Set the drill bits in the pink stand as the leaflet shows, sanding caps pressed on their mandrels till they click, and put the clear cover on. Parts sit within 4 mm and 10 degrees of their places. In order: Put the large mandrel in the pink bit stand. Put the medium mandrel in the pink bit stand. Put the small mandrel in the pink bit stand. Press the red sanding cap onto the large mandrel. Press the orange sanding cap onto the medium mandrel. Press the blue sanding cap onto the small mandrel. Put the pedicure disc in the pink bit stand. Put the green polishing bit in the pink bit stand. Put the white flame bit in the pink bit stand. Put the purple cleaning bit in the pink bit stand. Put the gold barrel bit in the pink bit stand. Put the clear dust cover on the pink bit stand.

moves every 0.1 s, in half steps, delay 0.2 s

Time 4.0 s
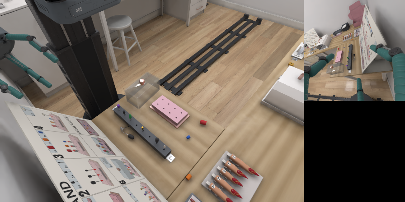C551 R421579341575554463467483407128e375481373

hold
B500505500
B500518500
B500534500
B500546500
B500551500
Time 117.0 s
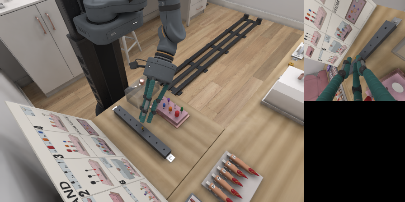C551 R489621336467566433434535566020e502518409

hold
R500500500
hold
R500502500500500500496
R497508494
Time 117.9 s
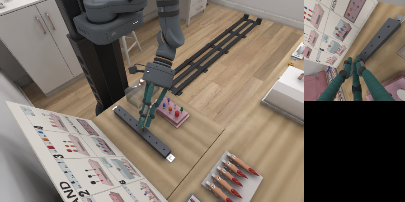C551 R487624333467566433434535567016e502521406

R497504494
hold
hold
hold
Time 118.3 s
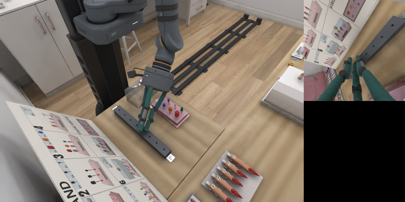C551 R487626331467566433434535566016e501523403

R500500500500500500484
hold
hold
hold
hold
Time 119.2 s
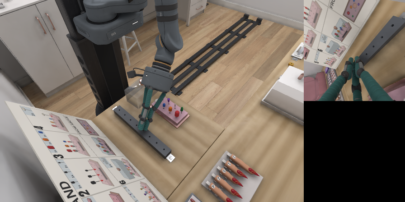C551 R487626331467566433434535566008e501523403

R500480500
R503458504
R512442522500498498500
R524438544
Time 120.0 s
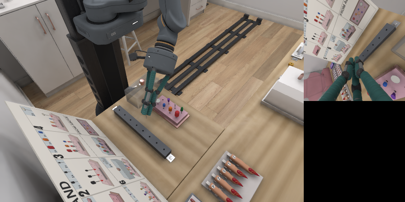C551 R491613340470566431433536564006e501512415

R546510585498496500500
R540522576500496500500
R527534550500498500500
R515540526
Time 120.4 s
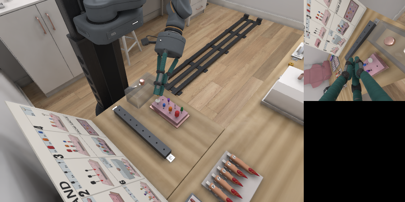C551 R502613360473564428430538560006e508510430

R505534507
R502522502
hold
R500502500
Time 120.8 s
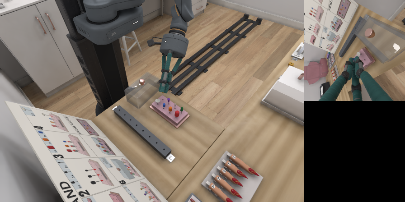C551 R506620367473564428429538560006e514516432

hold
hold
R500502500
R500506500498500500500
R500508500
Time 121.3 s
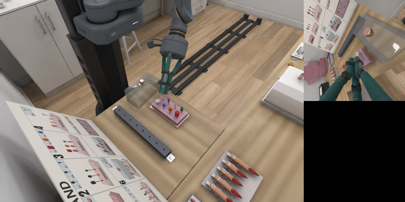C551 R506621367474564428429538560006e514517431

R500510500498500500500
R500510500
R500510500
R500510498
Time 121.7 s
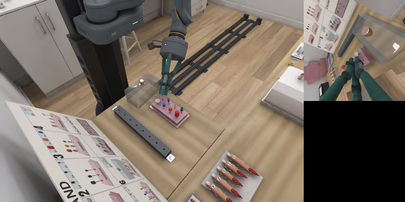C551 R506623367473563427429538559006e515519431

R500510500
R500510500
R500508500
R500506500
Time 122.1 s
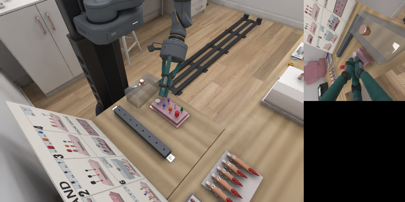C551 R506625367473563427429539559007e516521430

R500502500
hold
hold
R500500500500500500528
hold
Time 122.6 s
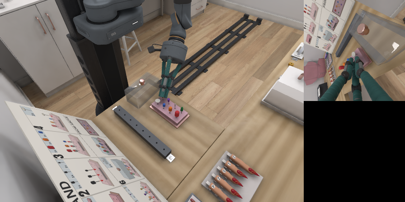C551 R505626367474563427429539559007e517522429

hold
hold
hold
hold
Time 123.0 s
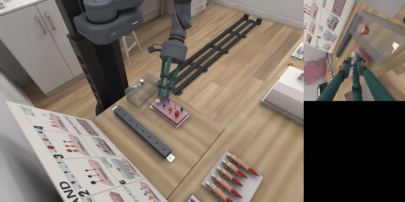C551 R506626367474563427429539559024e517522429

hold
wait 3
R504488511
R508470521
R504446520502498500500
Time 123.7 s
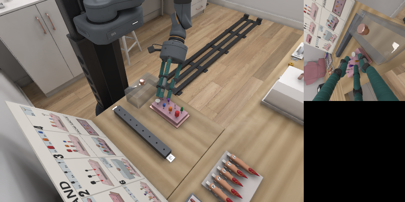C551 R505626367474563427429539559035e517522429

R490430514504498499500
R467430518513496496500
R444442530521494494500e400418553
R432452539527494493500e390434566
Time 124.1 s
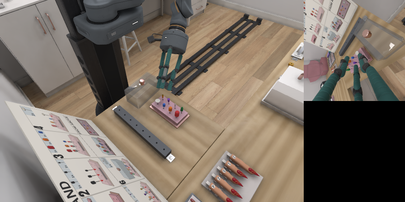C551 R506616371475564428429538559035e512512436

R430464543527492491500e401444560
R440486537525492491500e429466545
R452510527521494494500e453488523
R472526511e482508493
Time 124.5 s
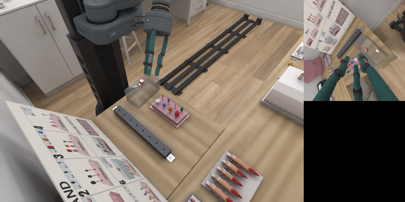C551 R492605379483578439427531561035e490496449

R487532496504500499500e495520483
R497526492e499522484
R497516494e500514490
Re501506496
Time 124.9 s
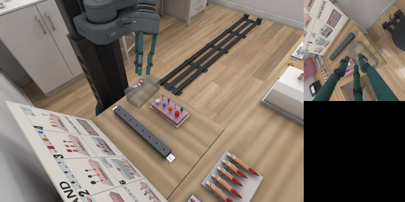C551 R485609382487584447426528561035e483497450

R500502498
hold
hold
R499514494500502500503
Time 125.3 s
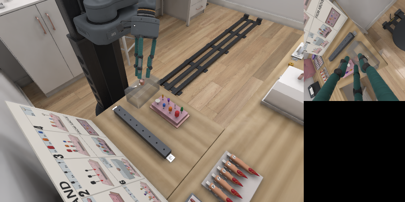C551 R485611381487584447426527562035e483499448

R498526486
R498524486
R498514490
R499506496
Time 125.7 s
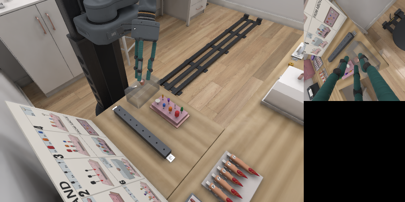C551 R485614379486584447427527562038e484501446

hold
hold
hold
R500500500500500502479
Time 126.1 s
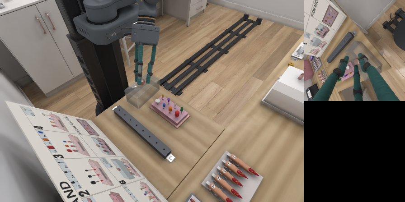C551 R485616378486584447427527562038e484503444

hold
R500500500500500500500
hold
hold
hold
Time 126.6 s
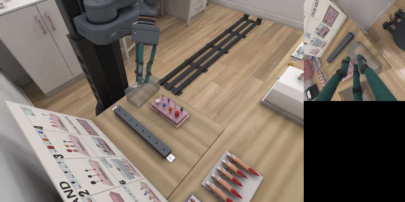C551 R485616378486584447427527562027e484502444

hold
hold
R500488500
R500468500
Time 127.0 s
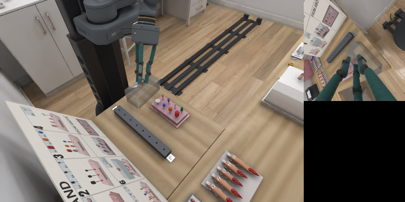C551 R485616378486584447427527562026e484503444

R500444498499504496500
R503422495498512490500
R505424495499522484500
R509448492499532474500e488480533
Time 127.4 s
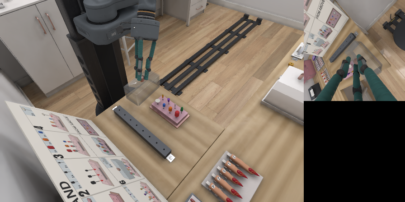C551 R485609378486584447428528563026e484498447

R510472490498540466500e489496518
R511486492498544464500e495498505
R510494490498544464500
R512500488498544464500
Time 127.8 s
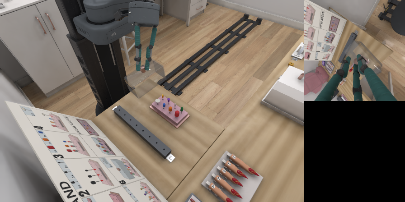C551 R486597377490586449450540577026e481492453

R510500490500544465500
R511498492502544465500
R510498490502544465500
R510500490502544465500
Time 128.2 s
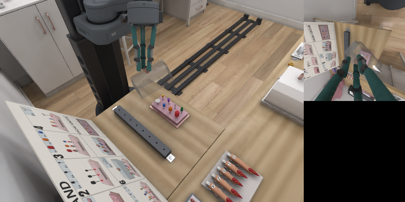C551 R489597375496587451491548587026e481492452

R511500492502544467500
R513500492504546467500
R513498492506546466500
R510498490506546466500
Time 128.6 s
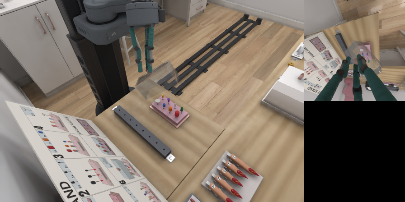C551 R491597373503588453533543584026e480491450

R512498490507544468500
R513500492507544468500
R513500492508546468500
R511498492508546468500
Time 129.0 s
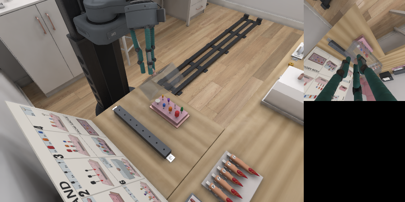C551 R493596371508589456569526567026e480491447

R511496492509546470500
R511496492511546470500
R513498492511546470500
R512498490511546470500
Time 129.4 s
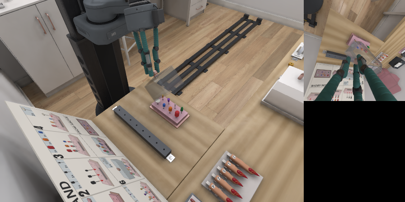C551 R496596369514590459592503539026e480492444

R510498490513546471500
R511496492515546471500
R511496492515546471500
R511498492513546471500
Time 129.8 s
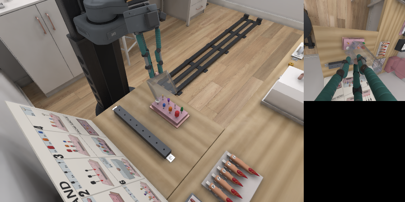C551 R498596367520590462598480503026e479492440

R513498492515546473500
R511498492517546472500
R510498490517544472500
R510496490518544474500
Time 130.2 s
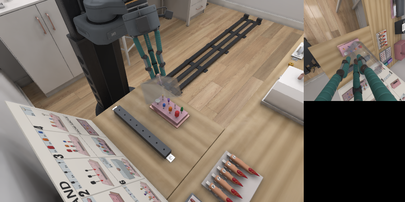C551 R501596365526590465586462465026e479492437

R511496492518546474500
R513498492520546474500
R510498490520546476500
R510498490522546476500
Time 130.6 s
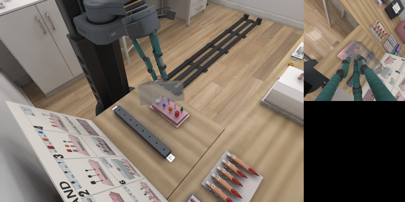C551 R503596363532589468559455433026e478493433

R511498492522544476500
R511498492522544476500
R511498492522546478500
R510496490524546477500
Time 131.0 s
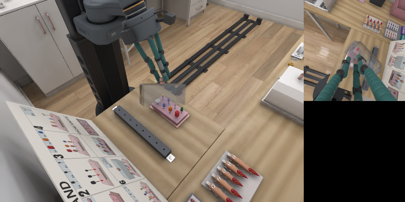C551 R506595361537588471523461411026e478494428

R511496492527544479500
R510498490527544479500
R510498490527544479500
R511498492527544479500
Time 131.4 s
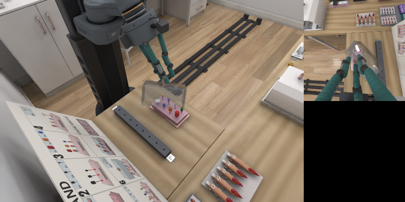C551 R508595359542587475486479403026e477494424

R509498492527544481500
R511500492529544481500
R511510492527540483500
R509536492524534486500e500522467
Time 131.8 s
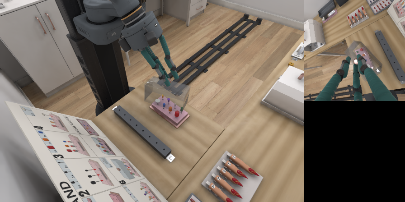C551 R510595357547586478456501410026e476495420

R505552495518526489500
R502552500509514494500
R498540500
R498526500
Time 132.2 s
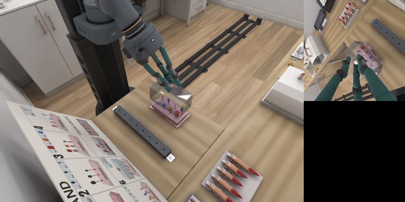C551 R513602356552584482433526430026e476499412

R500512502
R500504502
hold
hold
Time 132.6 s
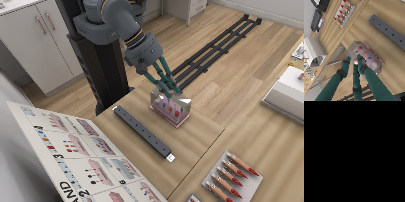C551 R513608356552584482432527432026e476502408

R500502500
R498504498502502500500
R498508498
R498510500
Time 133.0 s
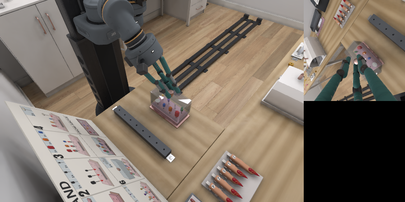C551 R513609356551584482432527432026e476502408

R498510500
R500510502
R500510500
R500508500
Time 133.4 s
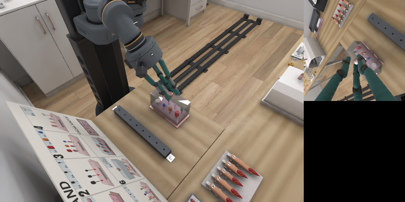C551 R512611356551584482431527432026e475503407

R500508500
R500510500
R500510500
R498508500
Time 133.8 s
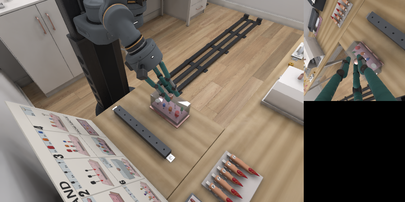C551 R512613356551584482432527432026e475504406

R498506500
hold
R500500500502500500500
hold
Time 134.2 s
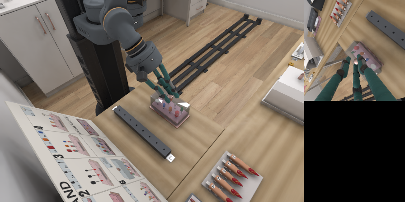C551 R512615356551584482432527432026e475506405

hold
R500502502500500500514
hold
hold
